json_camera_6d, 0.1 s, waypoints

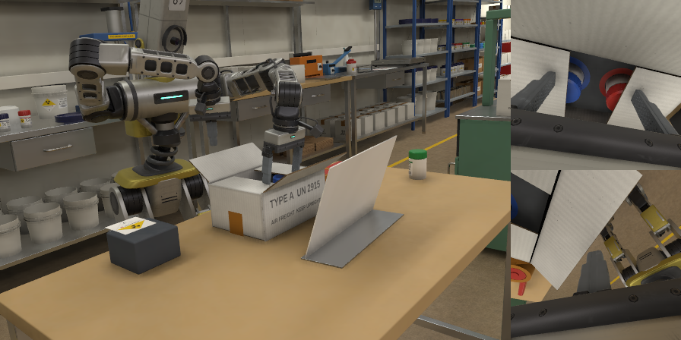R -118 -83 1366, 5 86 50, -100 8 -4, 0. L 68 10 1261, -6 93 35, -66 23 -71, 110. Base. Camera 455, -7 -97 -24
{"right": {"position": [-0.118, -0.083, 1.366], "rotation": [0.074, 0.497, -0.864, -0.996, 0.084, -0.037], "gripper": 0.000}, "left": {"position": [0.068, 0.010, 1.261], "rotation": [0.747, 0.279, -0.604, -0.662, 0.227, -0.714], "gripper": 0.110}, "base": [0.000, 0.000, 0.000]}

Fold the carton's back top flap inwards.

{"right": {"position": [-0.122, -0.067, 1.384], "rotation": [0.124, 0.474, -0.872, -0.991, 0.094, -0.089], "gripper": 0.000}, "left": {"position": [0.069, 0.011, 1.262], "rotation": [0.745, 0.281, -0.605, -0.664, 0.224, -0.714], "gripper": 0.110}, "base": [0.000, 0.000, 0.000]}
